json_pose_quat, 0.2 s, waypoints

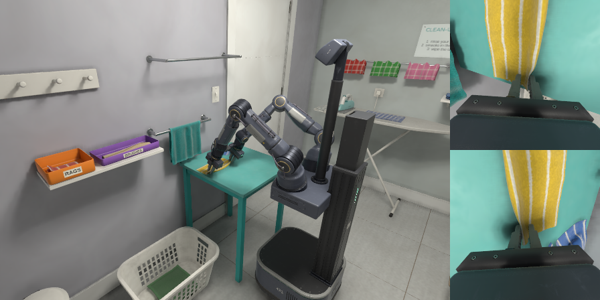R 575 48 24, 40 0 -92, 92 0 40, 15. L 575 248 25, 41 0 -91, -91 0 -41, 17. Base. Camera -467 1231 796, 62 -67 -40, -73 -68 1
{"right": {"position": [0.575, 0.048, 0.024], "rotation": [0.146, 0.691, 0.693, 0.145], "gripper": 0.015}, "left": {"position": [0.575, 0.248, 0.025], "rotation": [0.148, -0.692, 0.691, -0.146], "gripper": 0.017}, "base": [0.000, 0.000, 0.000]}

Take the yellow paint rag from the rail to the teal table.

{"right": {"position": [0.574, 0.049, 0.027], "rotation": [0.142, 0.692, 0.693, 0.142], "gripper": 0.033}, "left": {"position": [0.574, 0.248, 0.027], "rotation": [0.150, -0.691, 0.691, -0.149], "gripper": 0.034}}
